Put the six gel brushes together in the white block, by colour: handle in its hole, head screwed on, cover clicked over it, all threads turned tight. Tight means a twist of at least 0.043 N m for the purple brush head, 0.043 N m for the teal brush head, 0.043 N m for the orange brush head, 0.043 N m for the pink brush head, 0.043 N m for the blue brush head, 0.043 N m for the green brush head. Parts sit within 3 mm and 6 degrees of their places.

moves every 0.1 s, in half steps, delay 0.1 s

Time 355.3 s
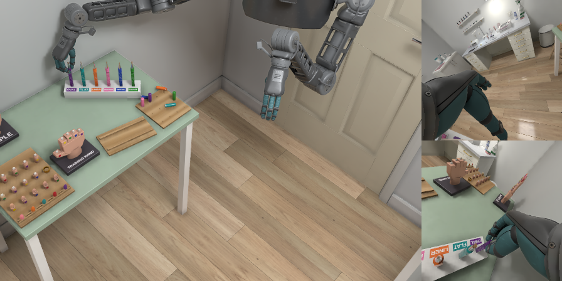C550 R380860637507600507435510424007t515537624i524558625m507558625r490540564e469816697 L566816556500600500521500598096t515512623i521394624m504394625r487393622e624835611

R500500500500592500500t501510497i499494498m499496498r500500497
R500500500500600500500
R500500500500602500500t502510497r500500497
R500500500500602500500m500495499r500500497
R500500500500600500500
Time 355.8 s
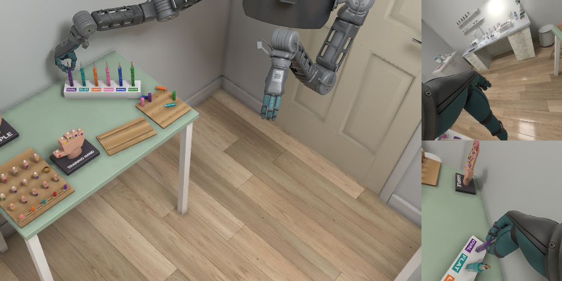C550 R380860636511599499401511497006t514537624i524558625m506558625r490540560e473822693 L566816556500600500521500598096t515512623i521394624m504394625r487393622e624835611

R500500500502600501500r500501497e485502434
R499500502502602501500
R499500502500602500500
R500500500500600500500r500501499
R500500500500600500500
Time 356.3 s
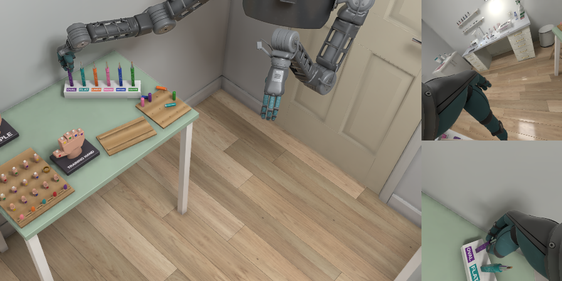C550 R380860636506599490436512576006t514537624i524558625m506558625r490541557e470823675 L566816556500600500521500598096t515512623i521394624m504394625r487393622e624835611

R500500500502600501500
R502500501502600501500t503510497m500496498r500501499
R502500501500594500500
R500500500500586500500
R499498502500572500500
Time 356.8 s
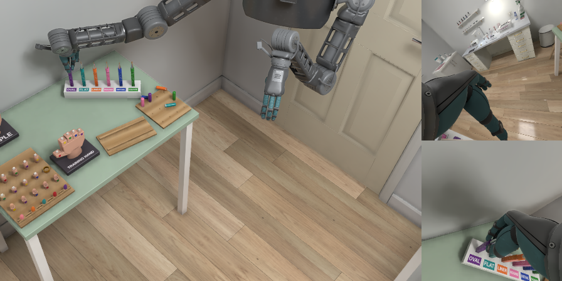C550 R380860637497599488517512598006t515537624i524558625m506558625r490543555e463812653 L566816556500600500521500598096t515512623i521394624m504394625r487393622e624835611

R502498501500542500500
R502500501500516500500
hold
hold
R498500499500496500500t502509497m500497498
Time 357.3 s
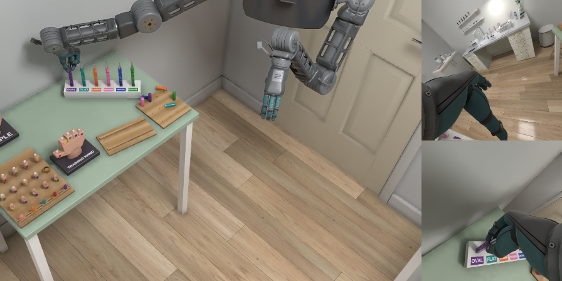C550 R380860637495599490542512590006t515537624i524558625m506558625r490543555e458800647 L566816556500600500521500598096t515512623i521394624m504394625r487393622e624835611

R498500499500486500500t501504499i499498499m500499499
R500500500500458500500t500499500i500501500m500501500
R500502500500430500500t500497500i500503500m500503500
R502502501502412501500t500496500i500503500m500504500e536580568
R500500500500404500500m500503500
